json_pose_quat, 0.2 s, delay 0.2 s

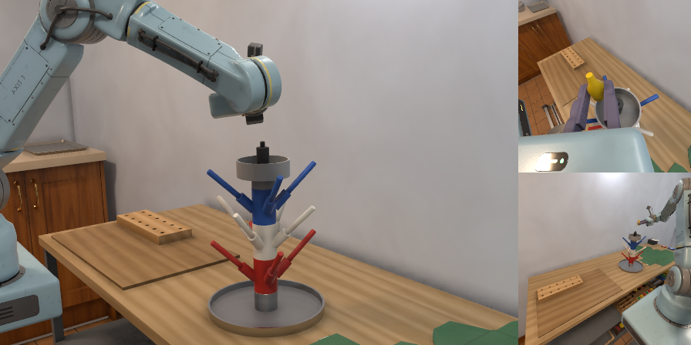R 538 -266 434, 56 78 -28, 83 -55 11, 21. Base. Camera -105 -1153 521, 58 79 -20, 80 -60 -3
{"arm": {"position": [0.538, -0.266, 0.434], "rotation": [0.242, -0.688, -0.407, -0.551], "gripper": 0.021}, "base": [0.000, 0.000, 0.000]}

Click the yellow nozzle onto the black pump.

{"arm": {"position": [0.565, -0.278, 0.396], "rotation": [0.283, -0.692, -0.358, -0.559], "gripper": 0.000}}
